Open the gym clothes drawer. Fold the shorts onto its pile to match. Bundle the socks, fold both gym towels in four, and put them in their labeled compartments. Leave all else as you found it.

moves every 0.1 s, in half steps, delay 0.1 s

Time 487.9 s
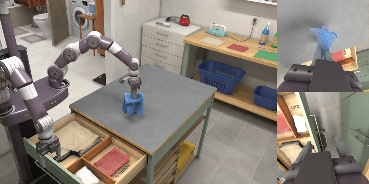C532 R399733463500600500438500422078e365620489 L499718590503600500530499405016e438624593

L506498477500538498500
L506498477500540498500
L504498478500538498500
L504498478500538498500
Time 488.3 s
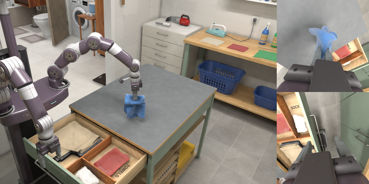C532 R399733463500600500438500422078e365620489 L501718585504600499504498400016e439625591

L506498477502538496500
L506498477502540496500
L506498477500540498500
L506500475500538498500
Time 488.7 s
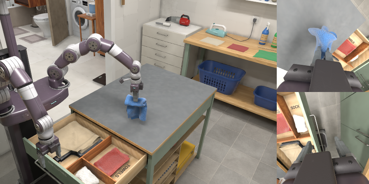C532 R399733463500600500438500422078e365620489 L503718580505600498477499403016e440626589

L506500475500538498500
L506498475500540498500
L506498477500538498500
L504498482500530496500
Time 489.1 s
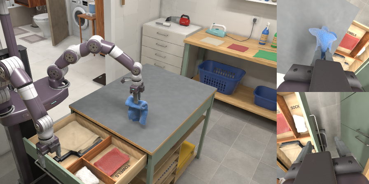C532 R399733463500600500438500422078e365620489 L504719575505600496452499412016e441628587

L503500486500522498500
hold
hold
hold
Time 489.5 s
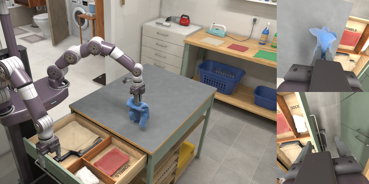C532 R399733463500600500438500422078e365620489 L506719572505600496439500421016e442629586

L496496500
hold
hold
hold
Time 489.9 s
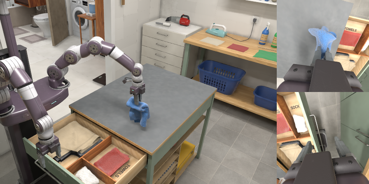C532 R399733463500600500438500422078e365620489 L505719572506600495439500421016e442629586

L498498500500504500500
hold
hold
hold
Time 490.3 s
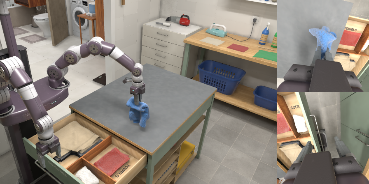C532 R399733463500600500438500422078e365620489 L506719572505600495438500421016e442629586

hold
L496498498502502498500
L494504497504502498500
L489512491506502497500
